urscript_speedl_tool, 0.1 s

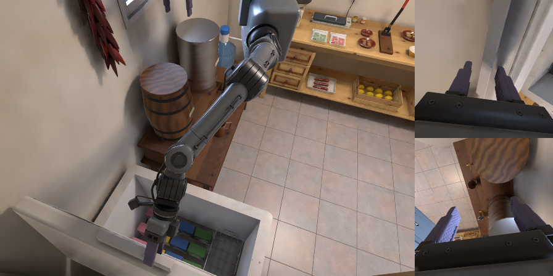R -122 518 1020, 2 100 -4, -93 3 38, 94. L -146 717 94, -26 67 -70, 23 75 62, 44. Base. Camera 2077, 0 83 56, 100 -1 0

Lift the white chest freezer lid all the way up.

speedl(in_tool([0.000, 0.000, 0.000, 0.00, 0.00, 0.00]), a=5) # right
rq_move(0) # right
speedl(in_tool([0.000, 0.054, -0.171, 0.11, -0.02, -0.03]), a=5) # left
rq_move(135) # left
set_base([0.000, 0.000, 0.00])
